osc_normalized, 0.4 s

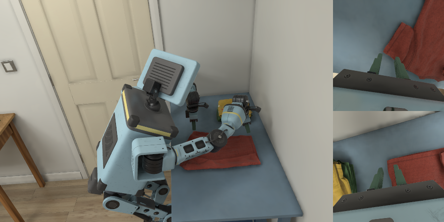R 671 19 60, 23 -6 -97, -23 -97 1, 29. L 380 153 61, -1 -1 -100, -23 -97 1, 34. Base. Camera 34 -1181 1157, 12 81 -57, 97 -21 -11

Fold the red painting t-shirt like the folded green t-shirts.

[0.004, -0.028, -0.147, 0.016, 0.012, 0.000, 0.46, 0.019, 0.005, -0.159, 0.000, 0.000, 0.000, 0.37, 0.000, 0.000, 0.000]
